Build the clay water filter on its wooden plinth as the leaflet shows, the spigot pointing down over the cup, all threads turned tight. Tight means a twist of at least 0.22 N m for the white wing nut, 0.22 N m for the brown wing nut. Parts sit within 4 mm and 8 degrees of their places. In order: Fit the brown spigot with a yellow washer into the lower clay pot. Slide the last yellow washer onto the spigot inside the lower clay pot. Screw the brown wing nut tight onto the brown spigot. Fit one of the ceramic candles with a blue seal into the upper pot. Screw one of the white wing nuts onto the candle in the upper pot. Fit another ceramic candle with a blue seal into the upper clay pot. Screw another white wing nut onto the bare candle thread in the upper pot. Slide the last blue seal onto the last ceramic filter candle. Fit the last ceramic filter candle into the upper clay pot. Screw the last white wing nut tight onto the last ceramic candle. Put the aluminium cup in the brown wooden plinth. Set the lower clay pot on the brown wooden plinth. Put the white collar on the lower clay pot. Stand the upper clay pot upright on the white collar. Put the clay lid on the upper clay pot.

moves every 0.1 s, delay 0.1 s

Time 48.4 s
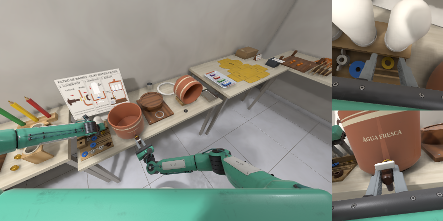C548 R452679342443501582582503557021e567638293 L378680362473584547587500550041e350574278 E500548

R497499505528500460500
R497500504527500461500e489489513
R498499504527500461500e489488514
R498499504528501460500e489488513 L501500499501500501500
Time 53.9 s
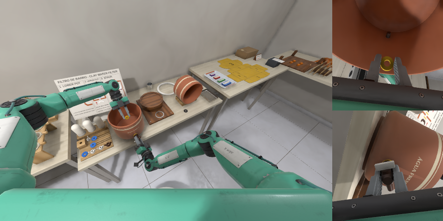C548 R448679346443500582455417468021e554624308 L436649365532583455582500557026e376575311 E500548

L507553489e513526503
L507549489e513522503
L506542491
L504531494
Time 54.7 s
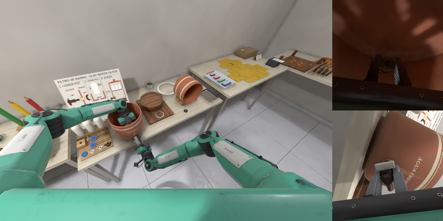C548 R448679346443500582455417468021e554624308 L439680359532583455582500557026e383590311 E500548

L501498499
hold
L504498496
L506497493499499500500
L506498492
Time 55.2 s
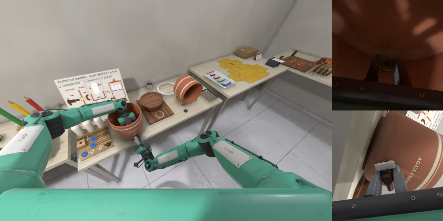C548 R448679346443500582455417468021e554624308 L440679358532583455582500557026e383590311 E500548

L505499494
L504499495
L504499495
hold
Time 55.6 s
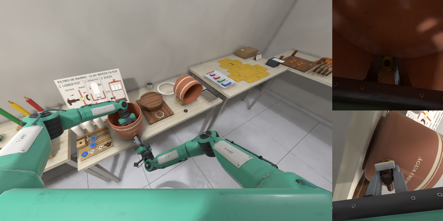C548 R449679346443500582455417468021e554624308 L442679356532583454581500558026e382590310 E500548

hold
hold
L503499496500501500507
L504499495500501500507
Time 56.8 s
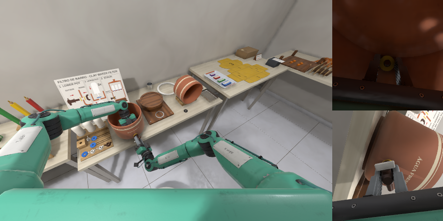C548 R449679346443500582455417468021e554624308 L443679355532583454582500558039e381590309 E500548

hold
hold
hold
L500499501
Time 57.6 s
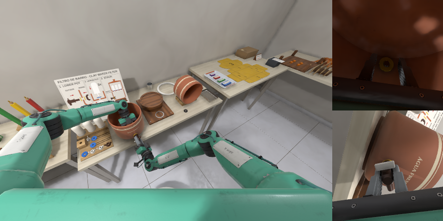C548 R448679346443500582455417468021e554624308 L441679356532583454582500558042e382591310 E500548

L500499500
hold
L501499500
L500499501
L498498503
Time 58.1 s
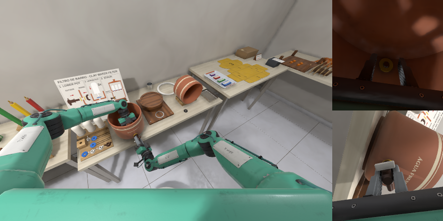C548 R448679346443500582455417468021e554624308 L441679358532583454582500558042e382591310 E500548

L497487505
L496470507e497485505
L494456509e493477504
L493446510500500499500e491474503
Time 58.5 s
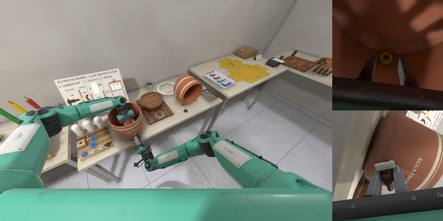C548 R448679346443500582455417468021e554624308 L439671360532583454582500558042e381588311 E500548

L495449507501500493500
L498460502503500482500
L499471497504500475500
L499474495505500472500
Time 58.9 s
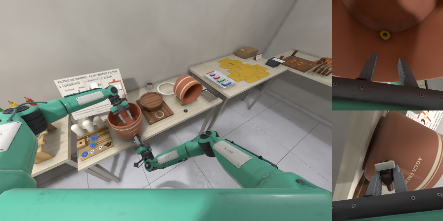C548 R448679346443500582455417468021e554624308 L437652363546578457580484558042e374580308 E500548

L500475494505500472500
L499476493506500472500e486512481
L498477492507500472500e487511481
L496477491507501473500
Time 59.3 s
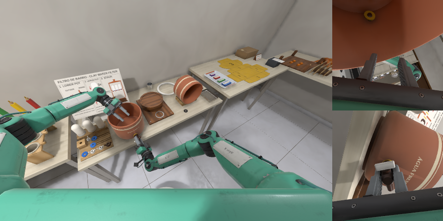C548 R449679346443500582455417468021e554624308 L436641361574556463566449554042e366584298 E500548

L495477489508502473500
L494477489509502473500
L491479487511503475500
L488481485513505476500e499519486
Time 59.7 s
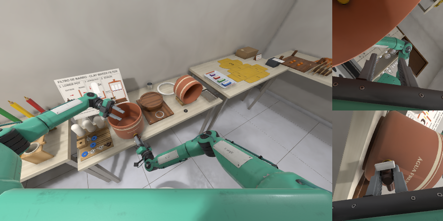C548 R449679346443500582455417468021e554624309 L434633357589531466545423546042e362589290 E500548

L484486482516507480500
L481493479520509485500
L478501479523509491500
L477510479525509498500
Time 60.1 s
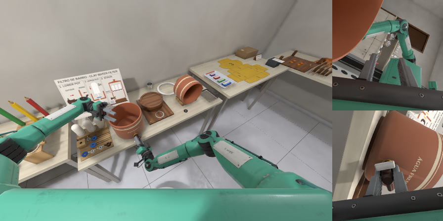C548 R449679346443500582455417468021e554624308 L426627350592513462522405522042e360595283 E500548

L478517482526509504503
L479522484526508507500
L480527488526507508500
L481531490526506509500
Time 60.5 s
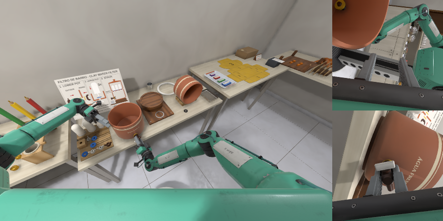C548 R449679346443500582455417468021e554624309 L415636342585533459525406477045e355593277 E500548

L483535492527505509500e490492484
L484537494527503510500
L485539496526502511500
L487539497525500512500
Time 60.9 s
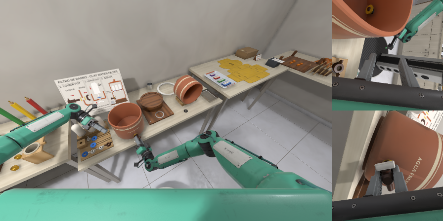C548 R449679346443500582455417468021e554624308 L408652340577558472535427442045e351590269 E500548

L488537497525497513500
L488534497524494514500
L488530496522493515500
L489525496521492515500
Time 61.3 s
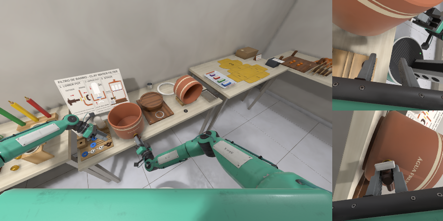C548 R449679346443500582455417468021e554624309 L403668339564577500549459423045e346587258 E500548

L490519496519492514500
L492514495515493512500
L494510496512494509500
L496507497510495507500
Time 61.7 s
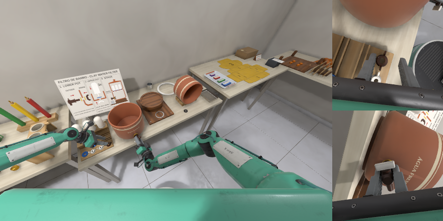C548 R449679347443500582455417468021e554624309 L399676337547584527562490423045e343581250 E500548

L497505497507496505500
hold
hold
hold
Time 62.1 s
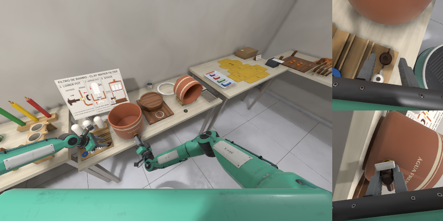C548 R449679347443500582455417468021e554624309 L397678337541584536566500425045e342579248 E500548

L503501501505501494500
L505503502510502488500e502513492
L504505503512501486500e504523484
L504508503513501486500e508534480
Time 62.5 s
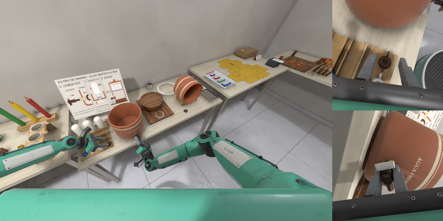C548 R449679347443500582455417468021e554624309 L399679337551575542565499424045e342581246 E500548

L504510503514501485500
L503513502511501488500
L501515500
L502511500502500499500
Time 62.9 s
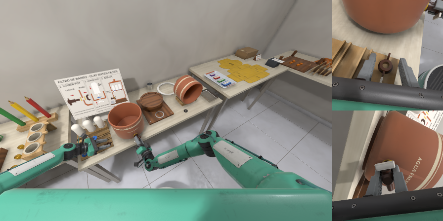C548 R449679347443500582455417468021e555624309 L400684339564557552564500423045e347597237 E500548

L502505500501500500460
L501500499500500500460
L500498499500500500463
hold
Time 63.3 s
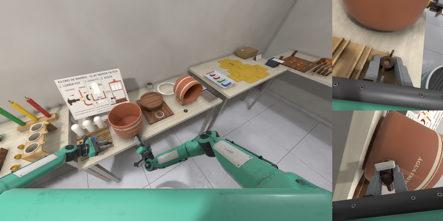C548 R449679347443500582455417468021e554624309 L400686339564556553564500423028e349601236 E500548

L501499499
L501490499499500500500
L500475500496500501500
L498468504493499502500
L497470510489498502500
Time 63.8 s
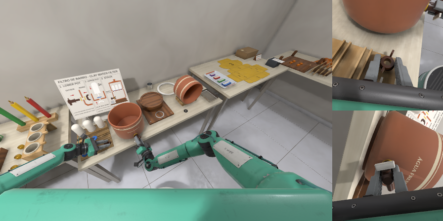C548 R449679347443500582455417468021e555624309 L400684339564557552564499423028e347596237 E500548

L496474513486498503500
L494474515485498503500
L494471517484497503500
L494466520482496504500
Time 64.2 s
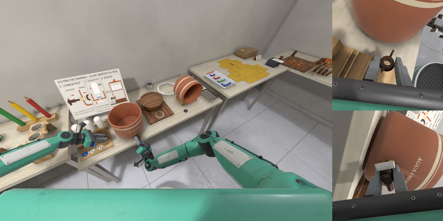C548 R449679347443500582455417468021e554624309 L398670344560569541566487426028e343584245 E500548

L495460524479495504500
L496454526475494503500
L501450524473492502500e510503539
L509449519473490500500
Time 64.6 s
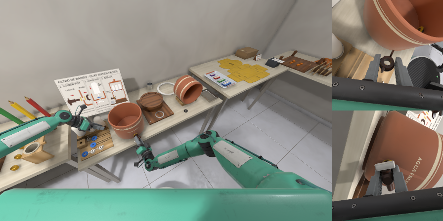C548 R449679347443500582455417468021e555624309 L395654354553582522572470438028e344582256 E500548

L521458512475487499500
L532471505477484498500
L542486503478483499500
L547500504478482500500
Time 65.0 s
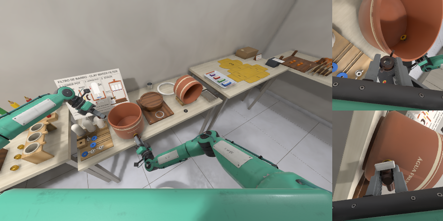C548 R449679346443500582455417468021e554624309 L402637360552586500581451468028e349583270 E500548

L550513506478481502500
L548522507479481504500
L545529507480482506500e529517535
L541534506480483508500e532516535
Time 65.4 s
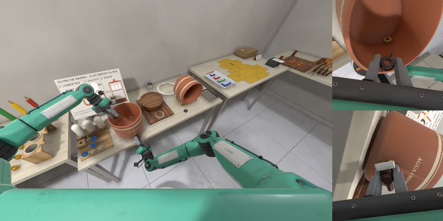C548 R449679346443500582455417468021e554624309 L422642362551585486586449507028e358590284 E500548

L536539503479484510500e535518533
L530544500479485511500e537519530
L521549496480487513500
L511549492482489514500
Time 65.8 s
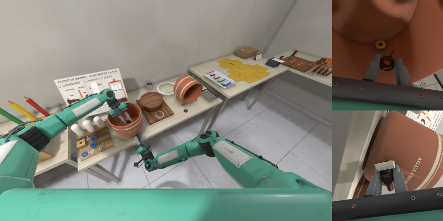C548 R449679346443500582455417468021e554624308 L437659364544584470586469541028e372597298 E500548

L504544489485491513500
L498535489489494511500
L497521492494497507500
L499508496498499503500
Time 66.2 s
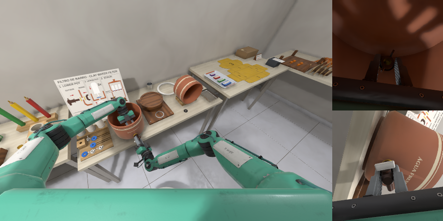C548 R448679346443500582455417468021e554624308 L439678361534583456582497557028e384604304 E500548

hold
L501499499500500500500
hold
L500499499
hold
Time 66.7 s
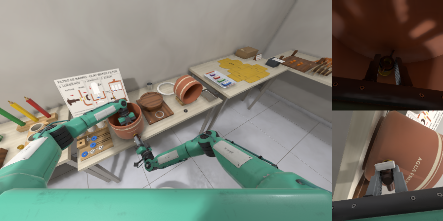C548 R448679346443500582455417468021e554624308 L439680360532583454582500558028e385605304 E500548

L501498497
L503498496
L503499495
L503499495
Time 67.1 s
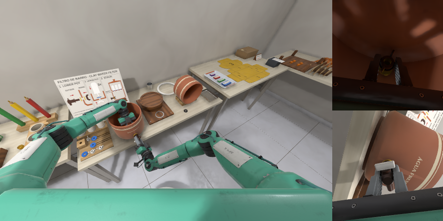C548 R448679346443500582455417468021e554624308 L439680359532583454582500558028e385605304 E500548

L503499496
hold
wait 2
L501499498
L502499497
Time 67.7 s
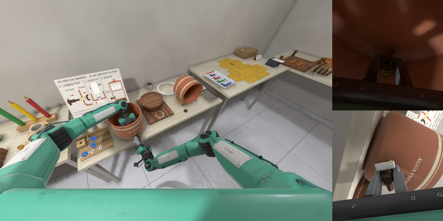C548 R448679346443500582455417468021e554624308 L440680358532583454582500558028e384605303 E500548

L502499497
L503498497
hold
L502499497499500500500
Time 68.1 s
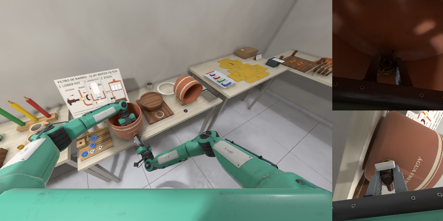C548 R448679346443500582455417468021e554624308 L441680357532583455582500558028e384605303 E500548

hold
hold
L501499499
L500499501
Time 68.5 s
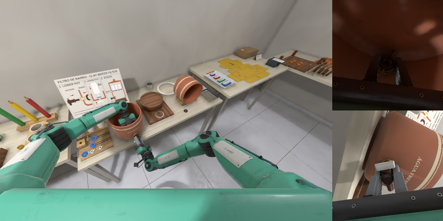C548 R449679346443500582455417468021e554624308 L441680357532583454582500558028e384605303 E500548

hold
L501499500
L502500498
L503500496
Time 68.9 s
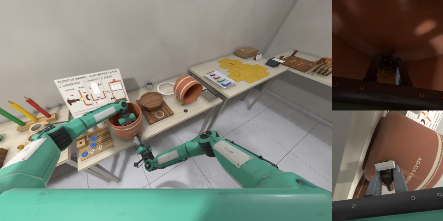C548 R448679346443500582455417468021e554624308 L440680358532583454582500558028e384605303 E500548

L503499496
L504499495
hold
hold
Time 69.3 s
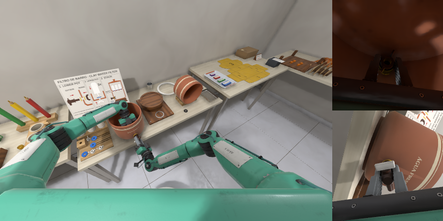C548 R449679346443500582455417468021e554624308 L441680357532583455582500558028e384605303 E500548

R500499502 L503499496
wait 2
L501499499
L499498502
L499496502
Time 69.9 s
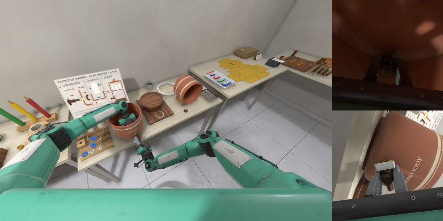C548 R449679346442500582455417468021e554624308 L441680357532583454582500558028e384605303 E500548

L500493500
L501494498e499495502
L502497497
L503499496
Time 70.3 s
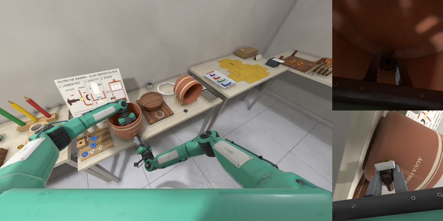C548 R449679346443500582455417468021e554624308 L440679357532583454582500558028e383604303 E500548

L503500496
L503499496
hold
hold
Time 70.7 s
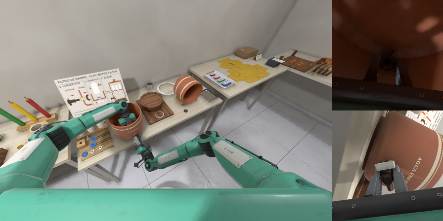C548 R449679346443500582455417468021e554624308 L441679357532583454582500558028e383604303 E500548

hold
L500499501
L498498503
L498497503
